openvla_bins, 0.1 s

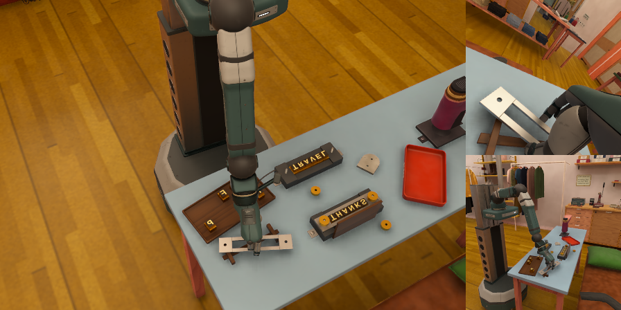R 60 232 1254, 10 59 80, 1 80 -60, 24, tips 15 19 124, 15 72 125, 6 44 65. Camera 1894, -1 -59 -80

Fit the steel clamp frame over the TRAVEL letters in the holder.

129 119 119 128 127 127 24 128 128 128 128 128 128 128 129 127
